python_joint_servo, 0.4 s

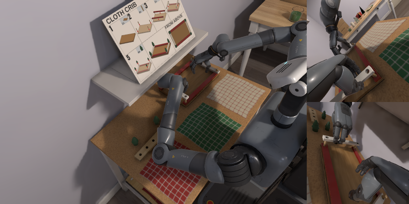R joints 96 93 -106 116 103 -33 -3, 574 -282 93, 0 0 -100, 79 62 1, 56, tips 17 10 123, 27 83 125, 6 83 125, -13 40 66. L joints 55 27 -43 97 74 -74 -29, 558 -79 84, 11 -5 -99, 2 100 -5, 19, tips 17 -29 123, 25 -65 124, 6 -64 124, -14 -43 56. Torso joints 554. Base. Camera 15 584 1058, 49 -41 -77, -72 -69 -9
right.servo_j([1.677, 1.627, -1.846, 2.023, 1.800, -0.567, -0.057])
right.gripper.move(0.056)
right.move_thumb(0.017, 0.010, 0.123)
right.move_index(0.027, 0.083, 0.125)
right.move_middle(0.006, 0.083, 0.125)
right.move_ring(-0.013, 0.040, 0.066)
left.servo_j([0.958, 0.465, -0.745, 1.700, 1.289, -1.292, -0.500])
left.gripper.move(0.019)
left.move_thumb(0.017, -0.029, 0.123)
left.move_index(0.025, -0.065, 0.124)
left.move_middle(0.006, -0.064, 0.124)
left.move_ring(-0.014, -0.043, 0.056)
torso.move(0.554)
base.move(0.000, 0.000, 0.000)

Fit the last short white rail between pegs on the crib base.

left.servo_j([0.969, 0.459, -0.762, 1.689, 1.281, -1.303, -0.500])
left.gripper.move(0.004)
left.move_thumb(0.018, -0.044, 0.119)
left.move_index(0.025, -0.058, 0.122)
left.move_middle(0.006, -0.055, 0.120)
left.move_ring(-0.013, -0.043, 0.056)
